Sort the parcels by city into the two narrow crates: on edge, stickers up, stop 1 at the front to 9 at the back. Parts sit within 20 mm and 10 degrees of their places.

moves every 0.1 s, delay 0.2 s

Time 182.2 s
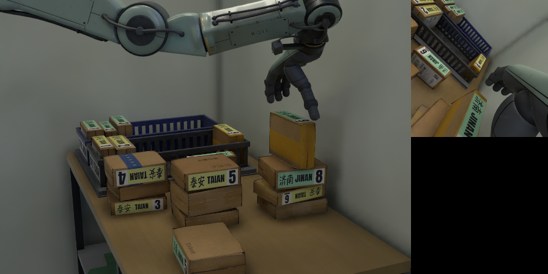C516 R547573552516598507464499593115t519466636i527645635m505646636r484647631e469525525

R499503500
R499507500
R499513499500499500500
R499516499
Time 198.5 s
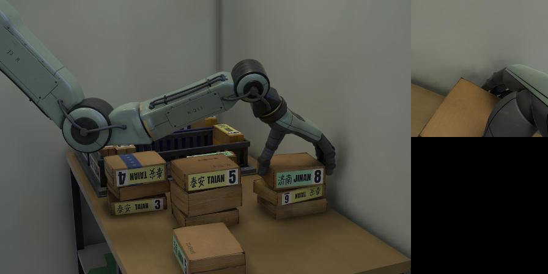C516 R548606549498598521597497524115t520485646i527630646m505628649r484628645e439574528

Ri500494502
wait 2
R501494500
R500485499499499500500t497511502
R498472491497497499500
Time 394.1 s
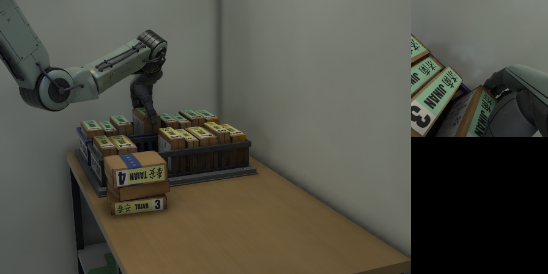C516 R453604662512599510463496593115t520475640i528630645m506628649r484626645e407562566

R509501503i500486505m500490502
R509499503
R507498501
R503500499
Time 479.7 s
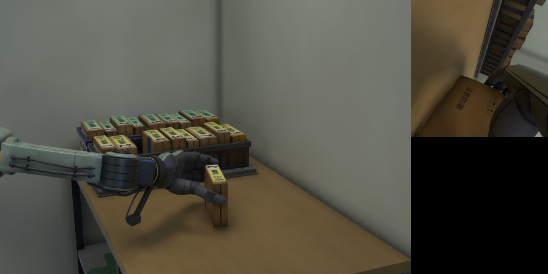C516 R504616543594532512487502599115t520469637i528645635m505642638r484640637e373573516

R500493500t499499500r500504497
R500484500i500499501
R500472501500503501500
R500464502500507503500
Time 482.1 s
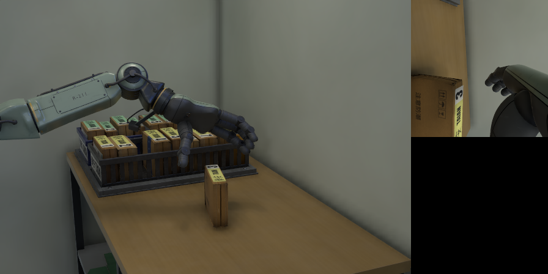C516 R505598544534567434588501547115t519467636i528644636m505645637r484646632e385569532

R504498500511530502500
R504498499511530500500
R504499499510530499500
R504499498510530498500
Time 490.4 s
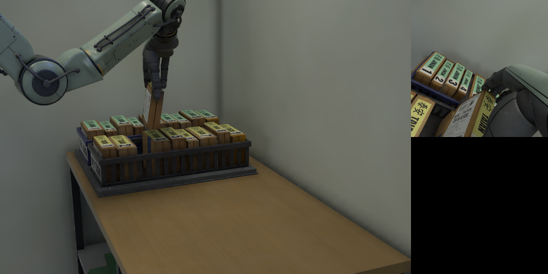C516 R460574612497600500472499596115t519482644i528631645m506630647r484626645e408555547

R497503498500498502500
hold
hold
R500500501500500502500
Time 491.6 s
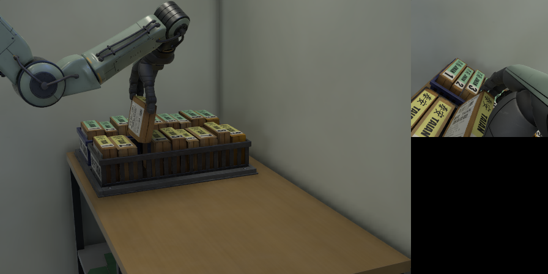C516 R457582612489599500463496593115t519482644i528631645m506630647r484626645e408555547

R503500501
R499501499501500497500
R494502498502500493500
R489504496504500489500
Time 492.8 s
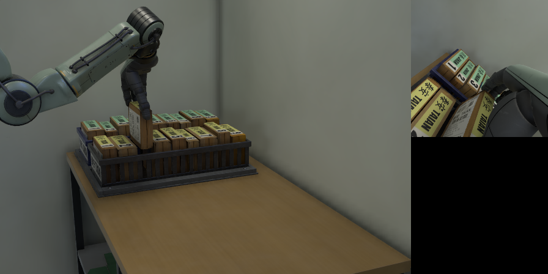C516 R454585610511599508463497593115t520481644i527631645m505630648r484626645e396563541

R499511500
R497520501
R496527502
R496531502
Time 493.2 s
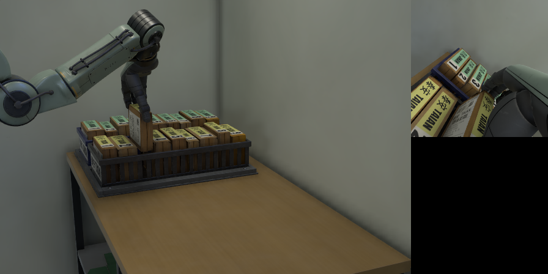C516 R454588611510599508463497593115t520481644i527631645m505630648r484626645e394564540

R497531501
R498527500
R499520500
R500511500
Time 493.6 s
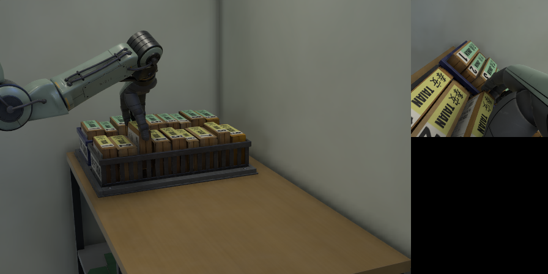C516 R452603611510599507463497593115t519481644i528631645m505630648r484626645e390566539

R500505500
hold
R499500500
hold
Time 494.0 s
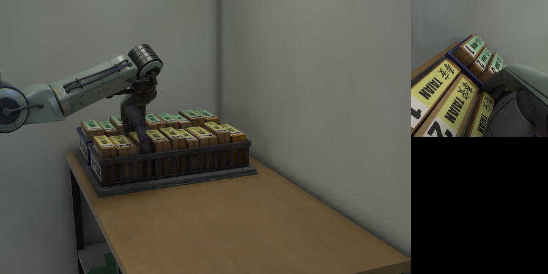C516 R452607611510599508463497593115t519481644i527631645m505630648r484626645e389566538

hold
R500500500t498505501i500493502m500494501
R500499499t499502501i500498501m500498501
Rt500499500i500501500m500501500
R501498499r500501500
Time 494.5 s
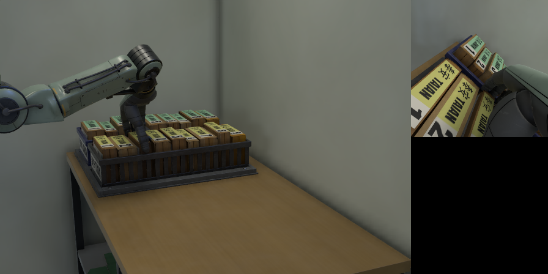C516 R452607611510599508463497593115t519481644i527631645m505630648r484626645e389567538

Rt500500499i500500499m500500499r500502500
R500498500t500500499i500500499m500500499r500502499
R500498500t498498498i500502498m500503498r500503498
Rt502493496i500507495m500507494r500507495
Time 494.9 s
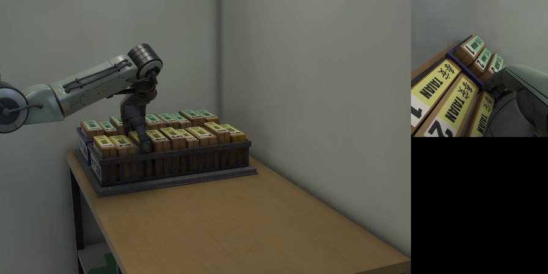C516 R452606611510599508463497593115t519479642i527633644m505632647r484628645e389566538

Rt503492495m500509493r500509495
Rt500496498i500504498m500505496r500509494
R500499500t499500500r500506496
R500493500
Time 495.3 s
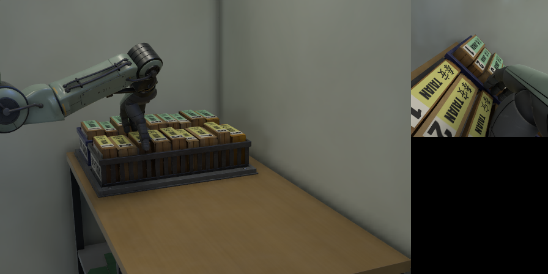C516 R452606611510599508463497593115t520472639i528640639m505640641r484638638e389566538

R500485499
R501472497
R502460493500502500500
R508453480500506500500
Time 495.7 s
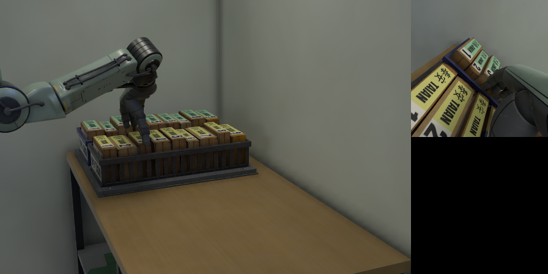C516 R452599610511599508463497593115t520473639i528640640m505640641r484640637e391566539

R513454464500509500500
R518462450500512501500
R521473442499514501500
R522486439499515501500
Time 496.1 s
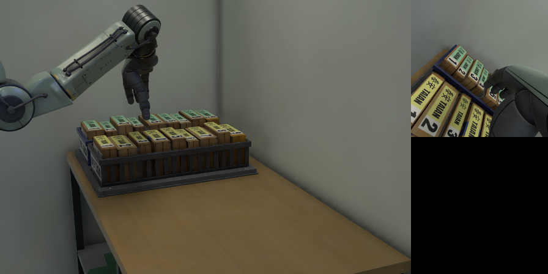C516 R458579596512599507475496597115t520473639i528640640m505640641r484640637e395565535

R522497439499516500500
R521505441499515500500
R519509445499514500500
R514512458499511500500
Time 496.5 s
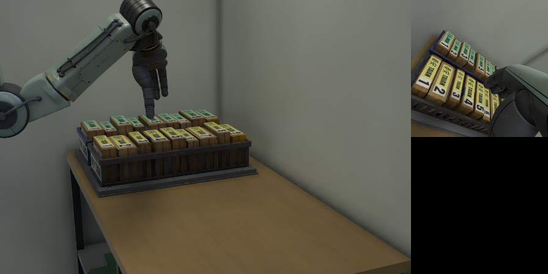C516 R469577567513599504500496600115t520473639i528640640m505640641r484640637e395566525

R509512474499507500500
R505508488
hold
R500501500499500500500
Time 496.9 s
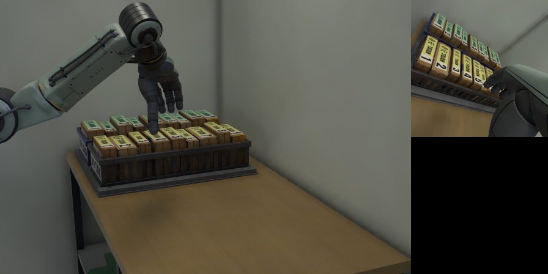C516 R473581557513599503509496600115t520473639i528640640m505640641r484640637e393567520

R500500500
hold
hold
hold
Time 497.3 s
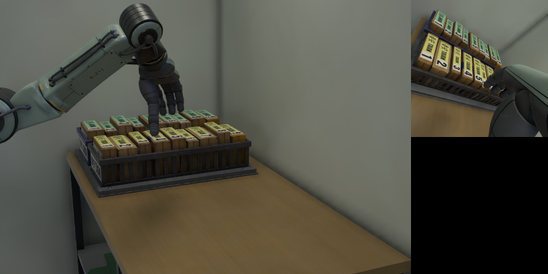C516 R473581557513599502509497600115t520473639i528640640m505640641r484640637e393567520

hold
hold
hold
hold
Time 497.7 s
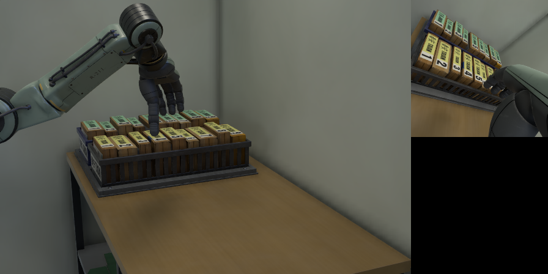C516 R473581557513599502509497600115t520473639i528640640m505640641r484640637e393567520

hold
hold
hold
hold
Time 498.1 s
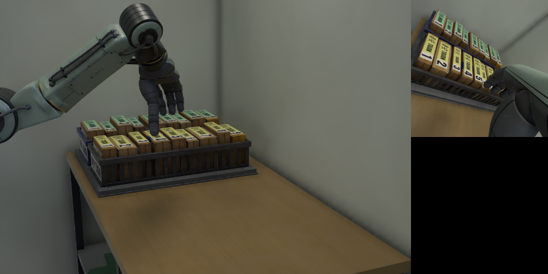C516 R473581557513599502509497600115t520473639i528640640m505640641r484640637e393567520

done
